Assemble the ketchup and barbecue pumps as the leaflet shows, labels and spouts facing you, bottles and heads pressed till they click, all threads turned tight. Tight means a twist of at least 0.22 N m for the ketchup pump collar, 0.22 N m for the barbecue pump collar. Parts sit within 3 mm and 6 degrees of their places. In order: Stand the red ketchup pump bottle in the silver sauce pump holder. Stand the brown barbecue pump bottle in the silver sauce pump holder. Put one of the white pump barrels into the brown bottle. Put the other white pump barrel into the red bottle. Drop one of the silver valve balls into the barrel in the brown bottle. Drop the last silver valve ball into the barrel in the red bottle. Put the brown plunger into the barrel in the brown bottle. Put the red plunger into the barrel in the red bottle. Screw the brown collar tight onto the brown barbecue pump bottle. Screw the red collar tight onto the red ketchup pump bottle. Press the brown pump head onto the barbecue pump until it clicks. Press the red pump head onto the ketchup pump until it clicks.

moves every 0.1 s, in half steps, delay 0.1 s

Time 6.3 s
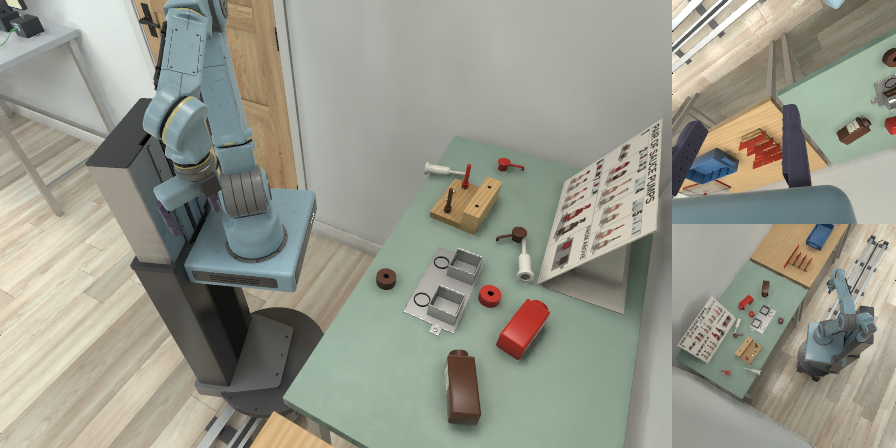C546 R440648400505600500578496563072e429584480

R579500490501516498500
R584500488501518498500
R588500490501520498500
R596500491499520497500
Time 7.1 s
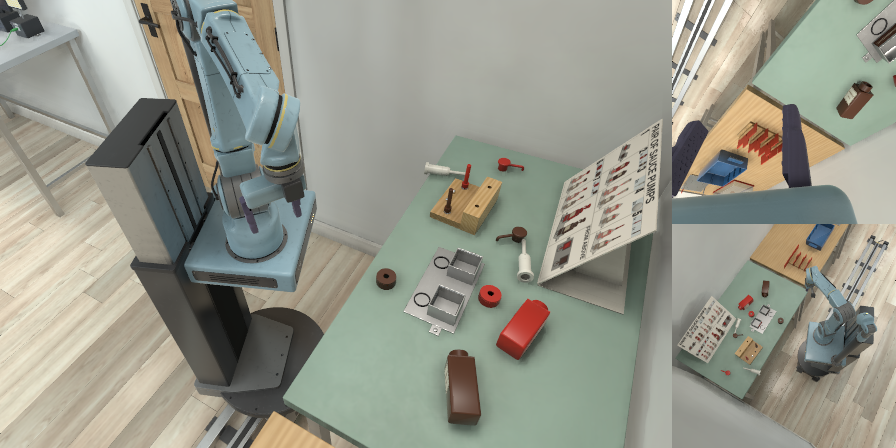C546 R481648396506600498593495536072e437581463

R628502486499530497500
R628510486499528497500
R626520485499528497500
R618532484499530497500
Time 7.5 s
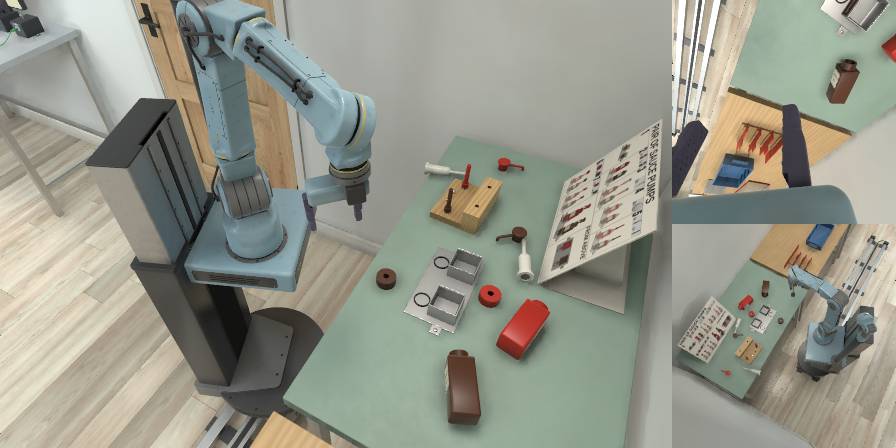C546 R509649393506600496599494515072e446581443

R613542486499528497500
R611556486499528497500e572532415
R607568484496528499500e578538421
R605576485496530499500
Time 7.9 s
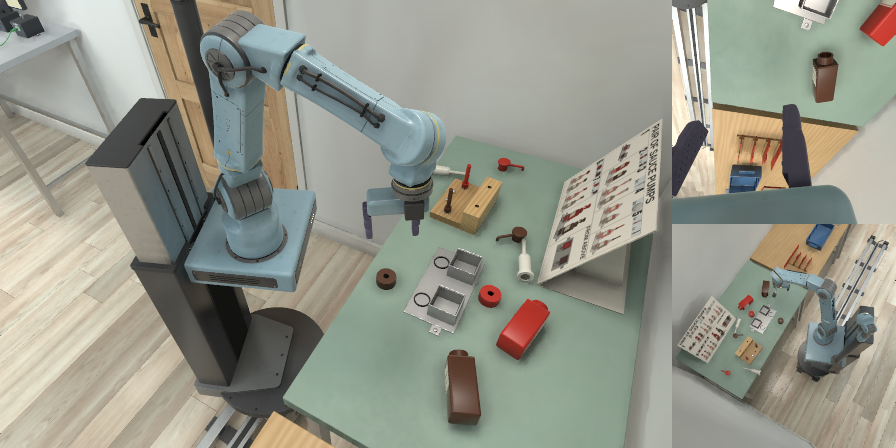C546 R531658390506600494600493496072e458585429

R602578486499530497500
R605580485499530497500
R603580485496528499500
R602580486496528499500
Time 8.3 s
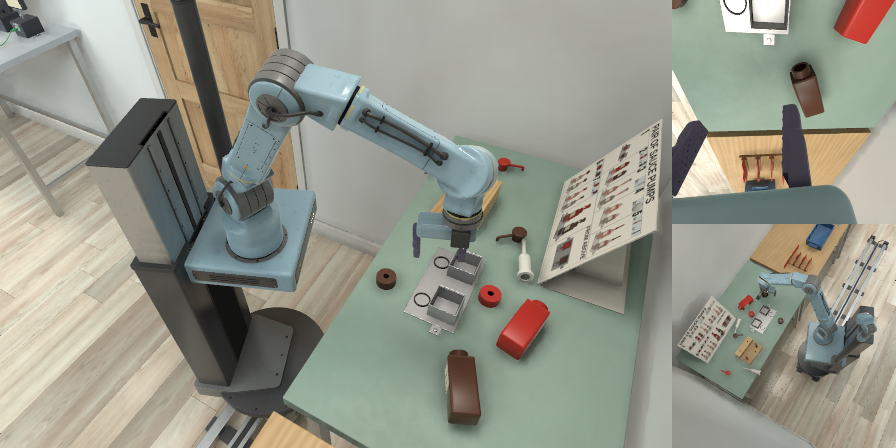C546 R554674387506600492596492474072e478597417

R603580485498528499500
R601578484498528499500e599590483
R600578486496528499500e594598490
R592574485496526499500
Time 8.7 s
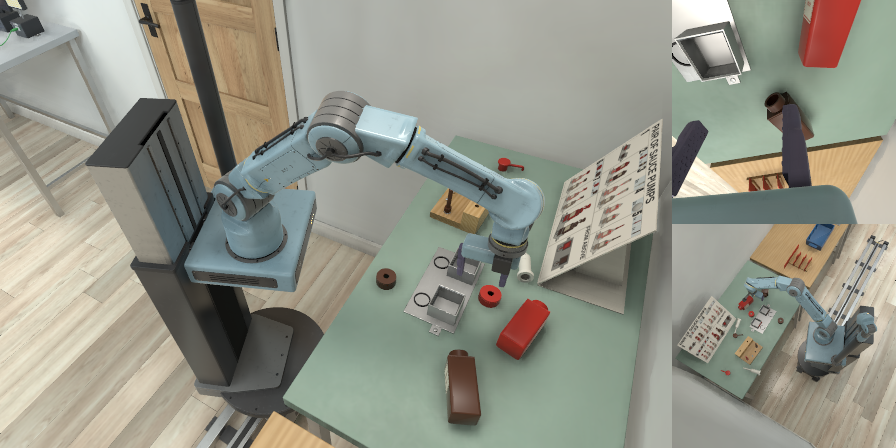C546 R579694385504599489587492452072e506620412

R581564487496522500500
R569554488496520500500
R564550491498518499500
R552540488498514499500
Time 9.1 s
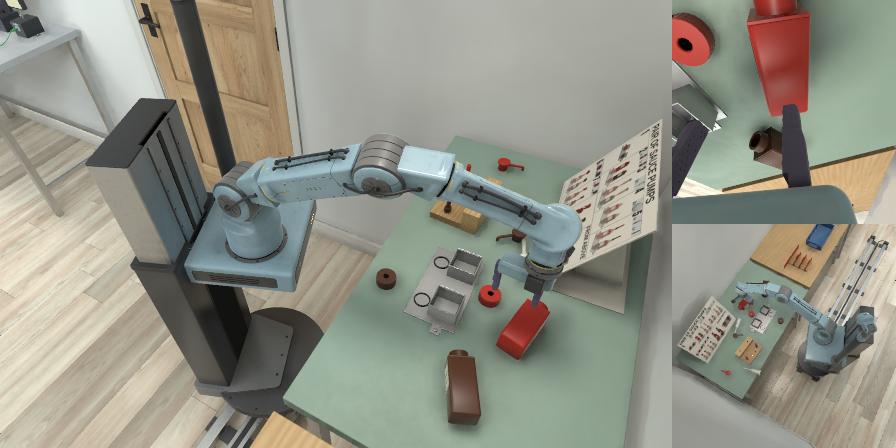C546 R595706383502599487579491439072e518636413

R543534489498510499500
R527522496498506499500
R512510498
R503500499
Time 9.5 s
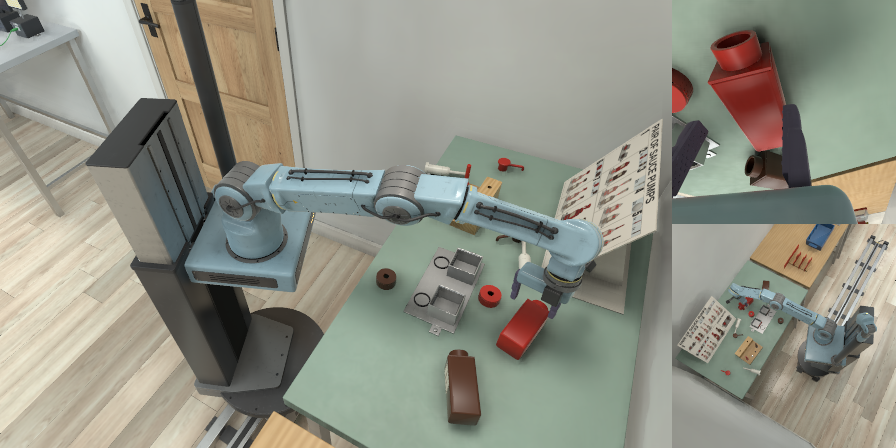C546 R604713381501599486573490432072e527656416

hold
hold
R499520497502500501500
R499548491505500504500
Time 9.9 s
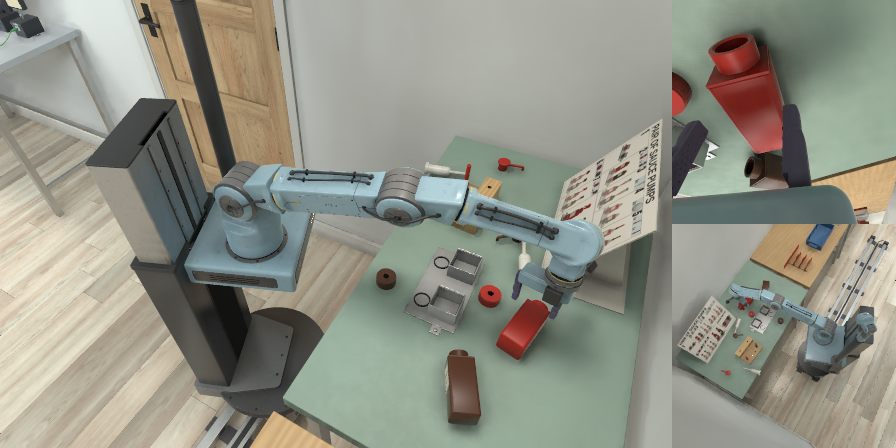C546 R604713381501599486573490433072e527656416

R501566492
R501568496
R499546502
R494524504
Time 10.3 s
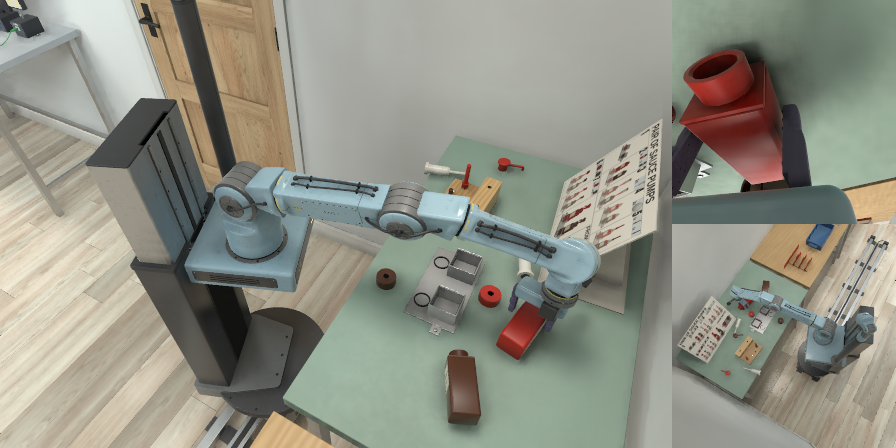C546 R604727380499599488573493432072e529666414

R493508506
hold
hold
R500500500502500501476
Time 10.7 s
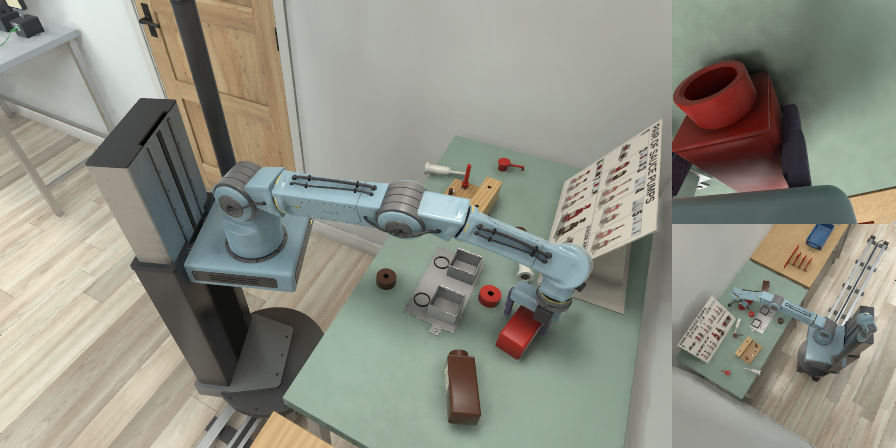C546 R604729381499599488573493432072e528663414

R500498500
R500500500500500500500
hold
hold
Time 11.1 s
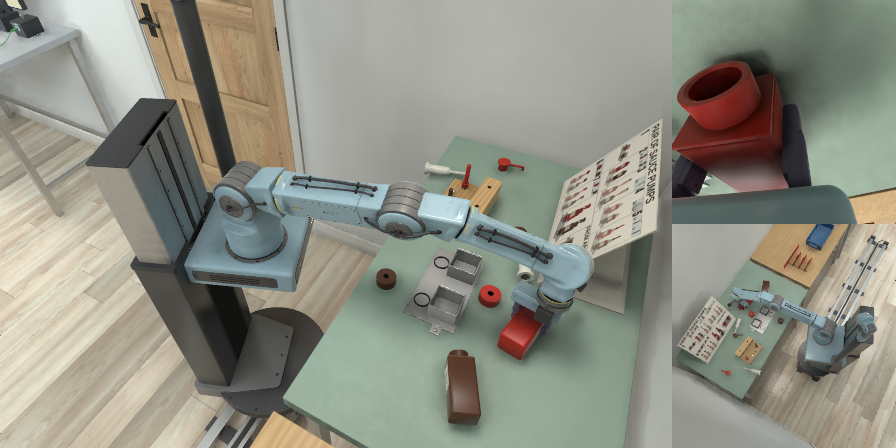C546 R604729381499599489573493432056e528663414

hold
hold
R503500499498500499490
hold
hold
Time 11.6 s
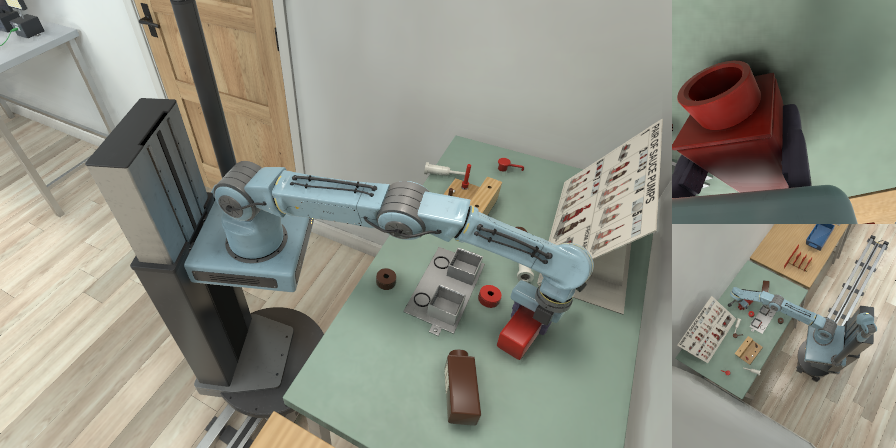C546 R604729381499599489573493432055e529663414

R500502500
hold
hold
R500468500500500500500
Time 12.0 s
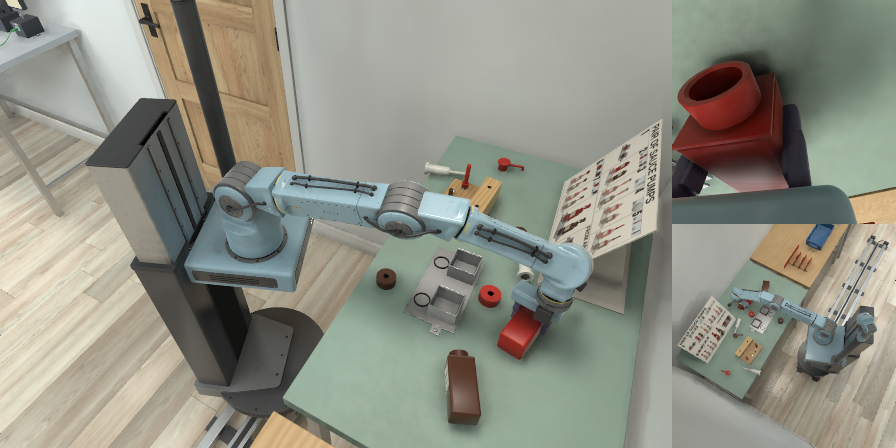C546 R604729381499599489573493432055e528663414

R497436503504498501500
R476426523530488505500
R453440544558478510500
R440440554576472504500
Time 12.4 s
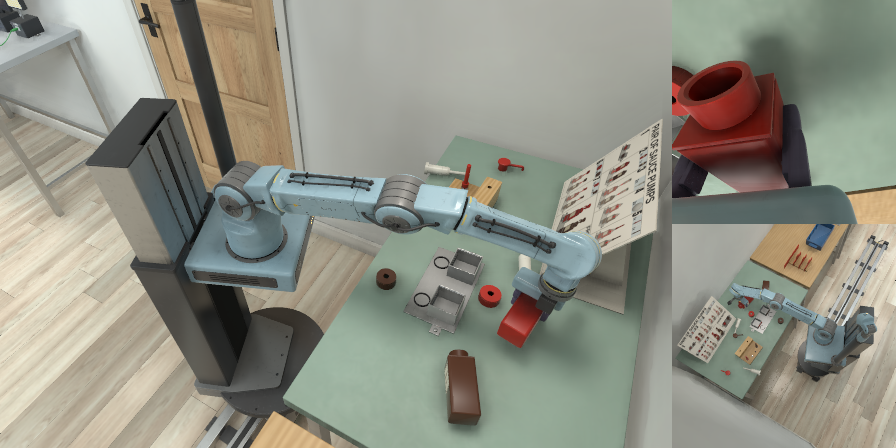C546 R599715386495599509578509439055e525657411

R438436559581474495500e448460430
R443442557577480490500e440462429
R451454554569486484500e438466433
R458464552557492480500
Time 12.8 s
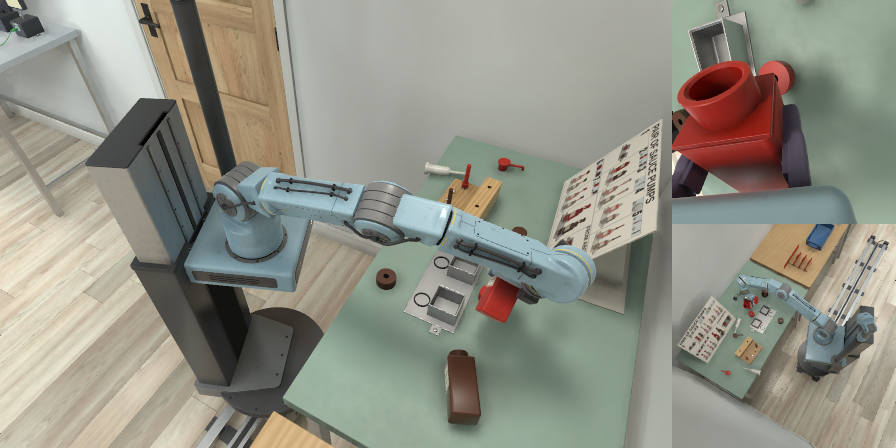C546 R588705396496583555587530461055e517650400

R459470548552498477500
R466480549546504475500
R468486550543506474500
R471488547539510472500
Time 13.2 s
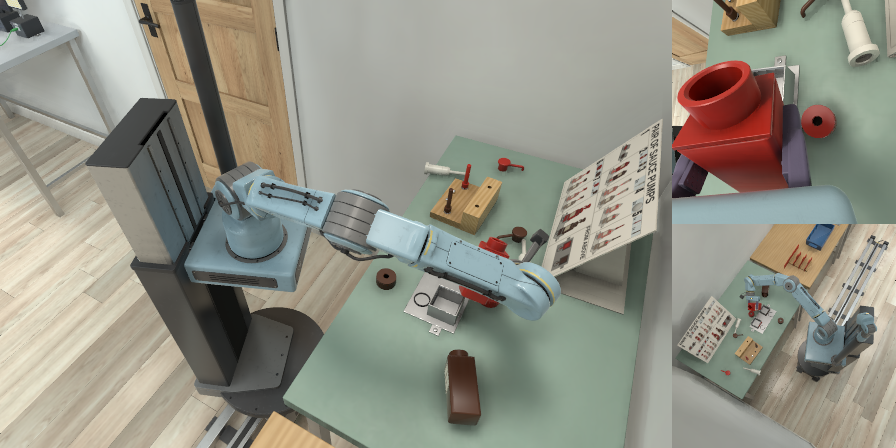C546 R579699409511555583593524472055e500642384

R473490547538514470500
R478492550534518468500e436518445
R487494551531524465500
R505494552529530464500
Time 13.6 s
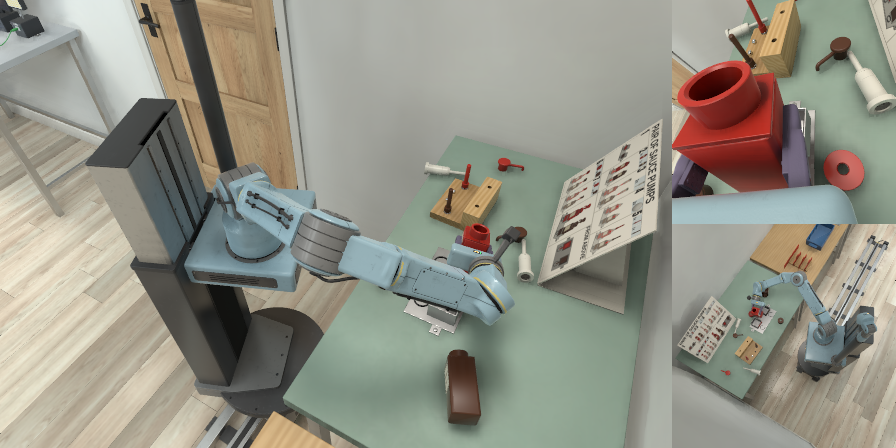C546 R575698420532527591593509464055e487646373

R521492549527534465500
R518496531515522478500
hold
hold
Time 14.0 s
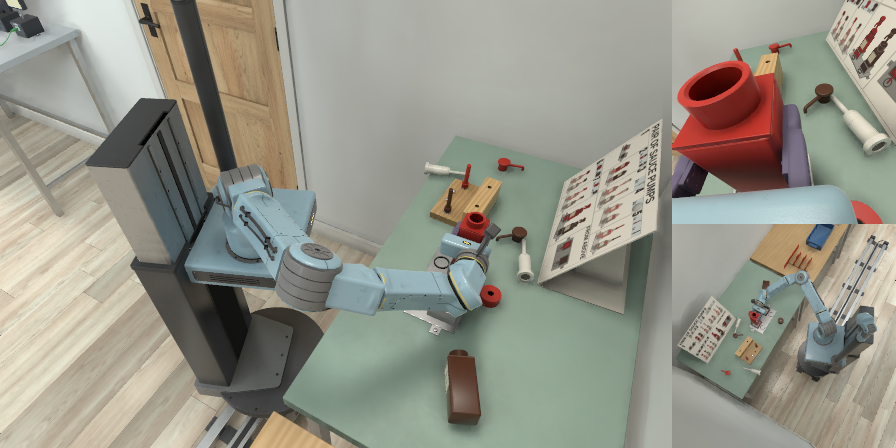C546 R578697427549509586587499450055e482655367

hold
R500520500502500501500
R501540498
R501548498502500501500
R500546500
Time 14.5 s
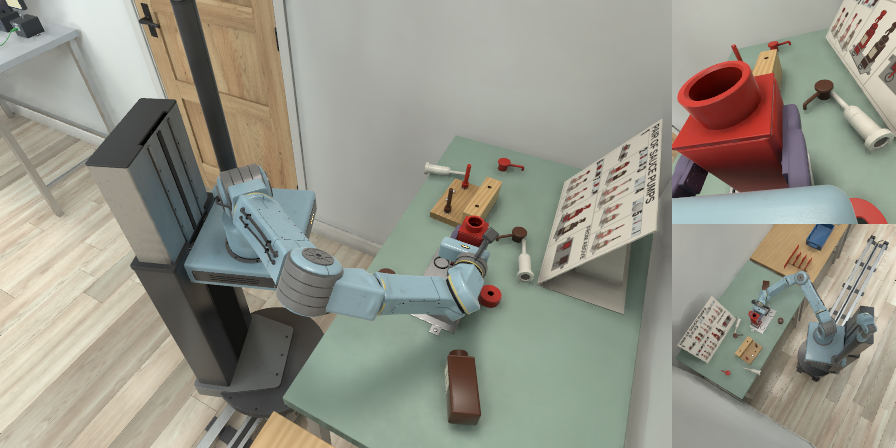C546 R578702426549509586587499450055e483660366

R500540500
R500534500
R500528500e502532494
R501524498e501526496
